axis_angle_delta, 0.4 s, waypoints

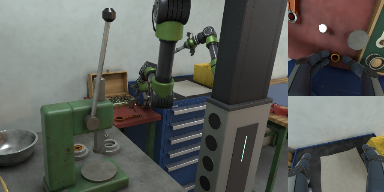R 627 -299 1192, 76 -9 -64, -12 -99 0, 126, tips 0 -75 146, 12 74 147, -12 74 147. L 509 65 924, -5 -1 -100, 99 11 -5, 32, tips 0 25 145, 12 -24 146, -12 -24 147. Base. Camera -764 840 1489, 80 -50 -33, -51 -86 6

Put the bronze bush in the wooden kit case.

right position: 0.0 0.0 0.0; rotation: 0.49 -0.84 -0.25 0.2; index: 0.0 0.0 0.0; middle: 0.0 0.0 0.0
left position: -0.1 0.0 -0.5; rotation: 0.66 -0.05 0.75 0.6; gripper: 3.2; thumb: 0.0 0.0 0.0; index: 0.0 0.1 0.0; middle: 0.0 0.0 0.0
base: 0.1 0.1 0.0
